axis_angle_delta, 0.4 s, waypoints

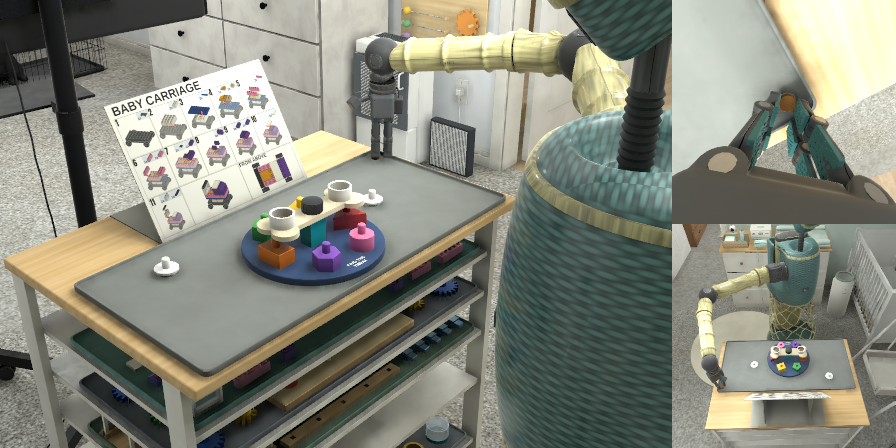R 693 -768 35, 1 0 -100, 37 -93 1, 21. Base. Camera -17 1059 871, 37 -80 -47, -91 -41 -2

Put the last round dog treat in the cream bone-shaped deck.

position: 0.0 0.0 1.6; gripper: 1.8
base: 0.0 0.0 0.0
